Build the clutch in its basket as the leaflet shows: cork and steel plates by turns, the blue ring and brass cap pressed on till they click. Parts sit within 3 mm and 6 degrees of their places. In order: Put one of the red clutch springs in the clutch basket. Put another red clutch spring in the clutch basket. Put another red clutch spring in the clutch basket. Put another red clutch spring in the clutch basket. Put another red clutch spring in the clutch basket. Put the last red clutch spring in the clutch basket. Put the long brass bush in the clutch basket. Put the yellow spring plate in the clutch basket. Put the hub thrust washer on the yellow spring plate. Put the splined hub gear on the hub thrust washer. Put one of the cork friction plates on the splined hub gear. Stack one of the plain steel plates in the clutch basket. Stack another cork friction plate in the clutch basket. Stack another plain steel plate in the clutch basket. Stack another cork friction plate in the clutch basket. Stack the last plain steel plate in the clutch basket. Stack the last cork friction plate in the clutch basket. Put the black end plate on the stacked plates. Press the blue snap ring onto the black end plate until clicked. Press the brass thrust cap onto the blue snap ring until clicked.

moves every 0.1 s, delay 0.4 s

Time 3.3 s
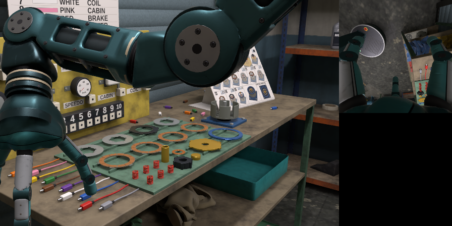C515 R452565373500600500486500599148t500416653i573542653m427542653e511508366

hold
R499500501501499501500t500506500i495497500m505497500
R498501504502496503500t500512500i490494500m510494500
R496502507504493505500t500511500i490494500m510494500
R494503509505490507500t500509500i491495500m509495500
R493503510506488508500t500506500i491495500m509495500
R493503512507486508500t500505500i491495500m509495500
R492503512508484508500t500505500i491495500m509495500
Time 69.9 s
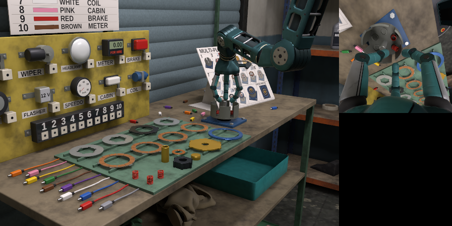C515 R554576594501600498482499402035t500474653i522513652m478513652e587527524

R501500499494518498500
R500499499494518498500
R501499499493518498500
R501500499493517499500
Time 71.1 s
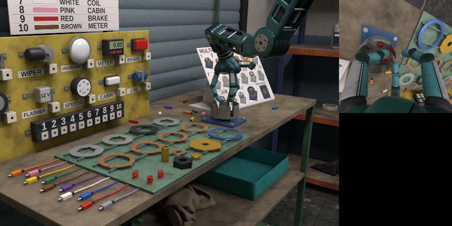C515 R555575592497596473422481441035t500474653i522513652m478513652e577519542

R500501500
hold
hold
hold
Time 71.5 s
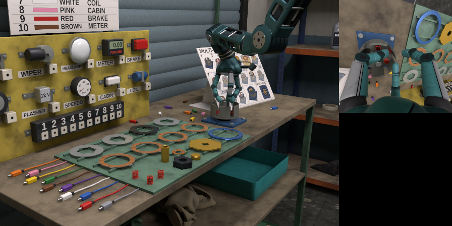C515 R555576592493595469415478452035t500474653i522513652m478513652e577517544

hold
hold
Rt500504500i504502500m503498500
hold
Ri504502500
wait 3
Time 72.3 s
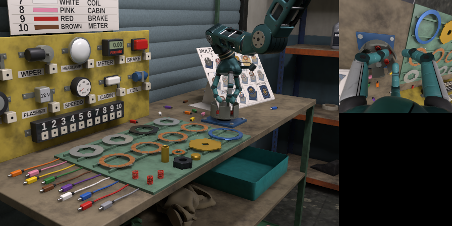C515 R555576592493595469415478452034t500476653i524514652m479512652e577517544

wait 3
R500506500
R500512500500500499500
R500515500
R500516500
R500515500
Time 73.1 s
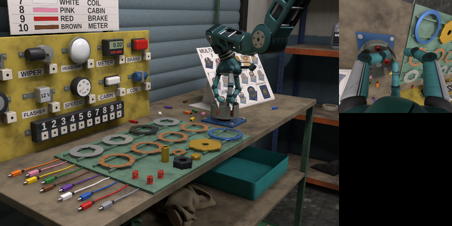C515 R555576592493595469415478452033t500478652i526515653m481511652e577517544

R500513500
R500510500
R499509499
R499507499m500500501
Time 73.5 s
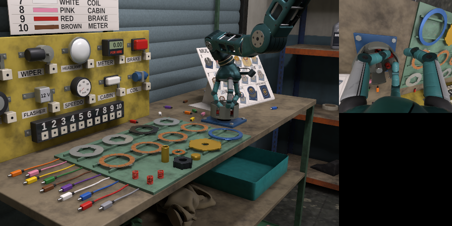C515 R555584592494595469415479452033t500478652i526515653m481511652e577517545

R499505500m499500501
hold
Rm498501501
Rt500497501m497502501
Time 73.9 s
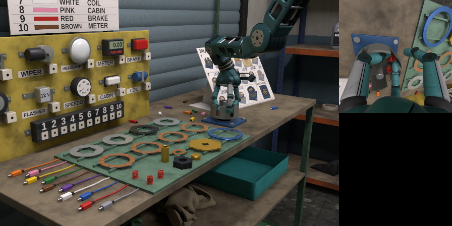C515 R555587592494595469415479452032t500478652i526515653m482510652e576516545

Rt500496502m496502501
Rt500495502m496502500
Rt500504501m503498500
Rt500504501
hold
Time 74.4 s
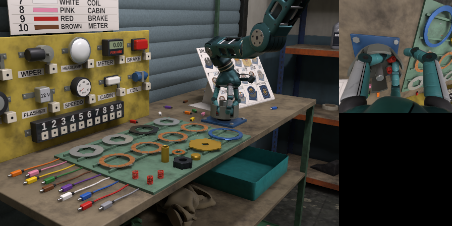C515 R555588592494595469415479452031t500479652i526515653m482510653e576516546

Rt500504499
hold
Rt500504498m502499500
Rt500504497
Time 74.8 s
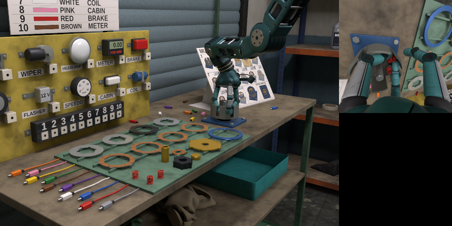C515 R555588592494595469415479452028t500482654i526515653m484509653e576516546

R500500499
Rt500502498
Rt500500499
Rt500498501m503498500
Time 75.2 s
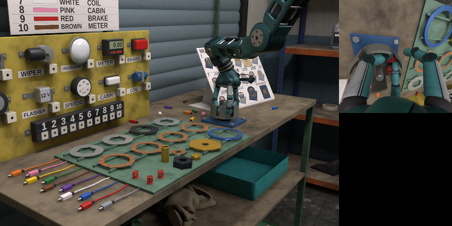C515 R555588592494595469415479452026t500485652i526515653m484509654e576516546

hold
Rt500501501
Rt500503500
Rt500504500
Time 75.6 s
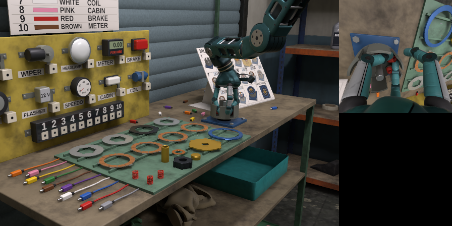C515 R555588592494595469415479452027t500484651i526515653m484509654e576516545

R500498499t500503500
R500495499t500501500
R500491499t500500499
R500488499t500498499
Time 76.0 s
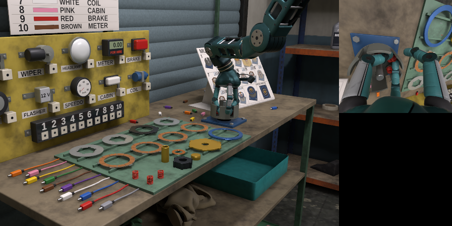C515 R555588592494595469415479452026t500485653i526515653m484509655e576516545

R500483499t500498499
R500480499t500498499
R499480499
R499483499t500501500m502499500
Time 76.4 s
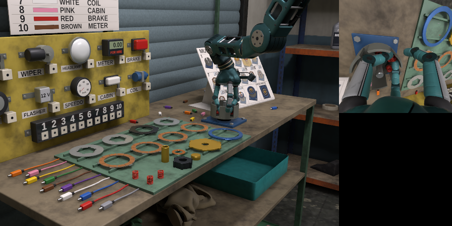C515 R555584592494595469415479452027t500484653i526515653m484509655e577517545

R500487500t500505500m502499500
R500492501
Rt500505500
hold
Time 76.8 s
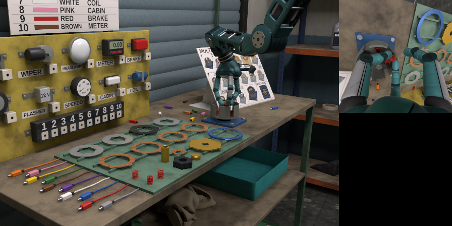C515 R555577592494595469415479452027t500482652i526515653m485508654e577517544

Rt500502500
Rt500500499m503498500
Rt500499499
hold
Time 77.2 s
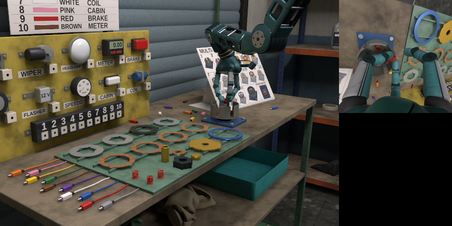C515 R555575592494595469415479452025t500486653i526515653m484509655e577517544

hold
R500494500
R499490499
R492493496500501502500
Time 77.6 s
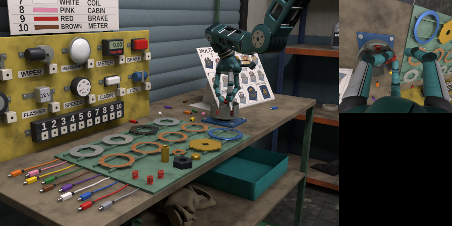C515 R555575592494595469415479452026t500484653i526515653m485509656e577517544

R483500493500502504500
R471505488501503506500
R463506483501504508500
R457506478500505509500
